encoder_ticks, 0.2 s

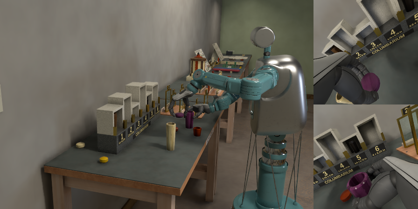R joints 56 2 -86 95 -23 -66 152, 501 182 62, 39 84 -38, 91 -42 0, 52, tips 15 14 124, 21 80 126, 4 80 125. L joints 91 83 -77 116 60 -71 57, 502 431 143, 0 0 -100, -94 -34 0, 42, tips 15 -18 124, 21 -76 125, 4 -74 125. Torso joints 237. Base. Camera 94 2041 612, 30 -92 -25, -95 -32 1
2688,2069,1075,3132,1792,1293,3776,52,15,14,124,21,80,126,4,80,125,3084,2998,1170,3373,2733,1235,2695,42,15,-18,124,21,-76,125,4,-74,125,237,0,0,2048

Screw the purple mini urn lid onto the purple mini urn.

2687,2070,1075,3132,1791,1293,3776,43,15,18,124,21,75,126,4,75,125,3084,2997,1171,3374,2731,1232,2700,27,16,-34,121,21,-65,123,4,-69,124,237,0,0,2048
